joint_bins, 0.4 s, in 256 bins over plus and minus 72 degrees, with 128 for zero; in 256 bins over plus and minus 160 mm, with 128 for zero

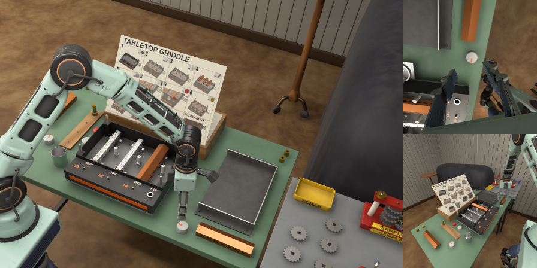R joints 27 36 -35 104 27 49 -6, 312 -394 126, -1 1 -100, -94 -35 0, 62. Torso joints 406. Base. Camera -466 -659 1241, 69 20 -70, 35 -93 8

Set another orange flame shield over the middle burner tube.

143 152 125 95 139 142 149 115 128 128 128 128
